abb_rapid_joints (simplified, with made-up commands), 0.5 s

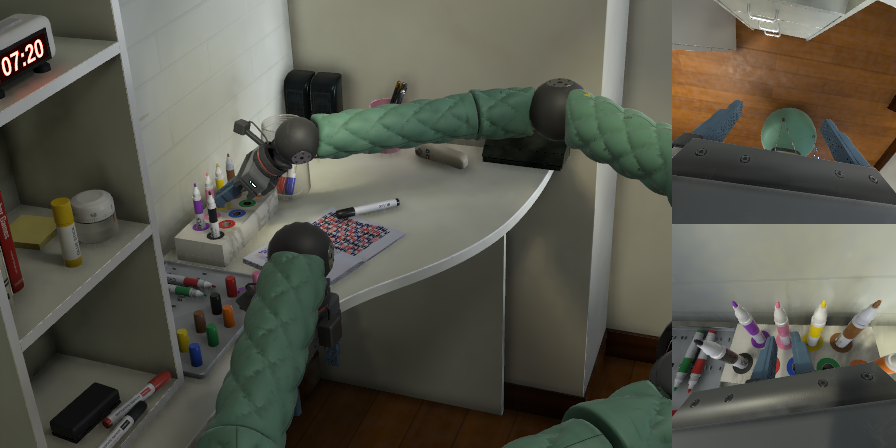R joints 85 45 -86 83 58 -43 31, 1066 -286 845, 77 19 -61, 29 -95 8, 21. L joints 88 53 -80 126 94 -98 74, 614 187 865, 0 0 -100, 0 -100 0, 110. Torso joints 461. Base. Camera 8 1191 1768, 42 -77 -49, -89 -45 -7
T_ROB_R: MoveAbsJ [85.4,45.1,-86.0,82.8,58.4,-43.2,30.7], v10, fine, tool0;
T_ROB_R: g_MoveTo 20.8;
T_ROB_L: MoveAbsJ [88.4,52.6,-79.6,125.9,94.2,-97.9,73.5], v10, fine, tool0;
T_ROB_L: g_MoveTo 110.0;
Set_torso [461.0];
Set_base [0.0,0.0,0.0];

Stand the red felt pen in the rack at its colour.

T_ROB_R: MoveAbsJ [91.5,48.2,-93.2,91.8,57.3,-47.2,4.0], v150, fine, tool0;
T_ROB_L: MoveAbsJ [87.7,52.6,-79.5,126.0,93.5,-97.8,73.5], v10, fine, tool0;
Set_torso [467.3];
